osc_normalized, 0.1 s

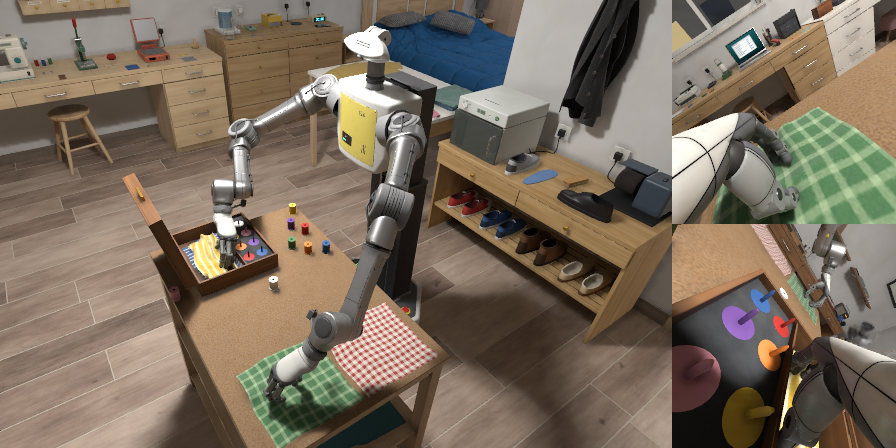R 680 -7 25, 35 1 -94, 11 99 5, 104, tips 9 -10 133, 25 110 135, 7 112 135, -12 113 131. L 745 569 16, 2 -10 -99, -100 4 -3, 38, tips 15 -27 133, 25 -75 135, 6 -88 135, -11 -73 131. Base. Camera 1041 1199 1054, -46 -66 -59, -83 56 2

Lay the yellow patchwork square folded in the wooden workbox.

[0.000, 0.000, 0.000, 0.000, 0.000, 0.000, -1.00, 0.000, 0.000, 0.000, -0.001, 0.007, -0.002, 0.000, 0.000, 0.000, 0.000, 0.000, 0.000, 0.001, 0.004, 0.008, 0.000, 0.000, 0.000, 0.21, 0.000, 0.013, 0.002, 0.000, -0.011, 0.006, 0.000, -0.011, 0.002, 0.000, -0.014, 0.000, 0.000, 0.000, 0.000]
